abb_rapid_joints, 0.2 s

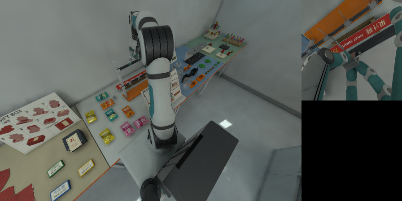R joints 29 22 80 5 68 -31, 609 -283 411, 19 -2 -98, 98 2 19, 12, tips 0 -15 146, 89 -28 145, 8 10 146, -8 10 146, -97 -32 142. Torso joints 708. Base. Camera -5 136 864, 42 -39 -82, -68 -73 0
MoveAbsJ [29.0,22.2,80.1,4.7,67.8,-31.4], vmax, fine, tool0;
g_MoveTo 11.7;
Set_thumb [0.0,-15.4,146.3];
Set_index [88.7,-28.4,145.0];
Set_middle [8.0,10.5,146.2];
Set_ring [-7.7,10.3,146.3];
Set_little [-97.0,-31.8,141.9];
Set_torso [708.0];
Set_base [0.0,0.0,0.0];

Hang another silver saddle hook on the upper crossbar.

MoveAbsJ [28.7,22.7,80.1,4.2,67.5,-31.5], vmax, fine, tool0;
g_MoveTo 0.0;
Set_thumb [0.0,-6.4,141.3];
Set_index [88.8,-28.4,145.0];
Set_middle [10.0,3.5,143.2];
Set_ring [-9.7,4.3,144.3];
Set_little [-100.0,-32.7,140.1];
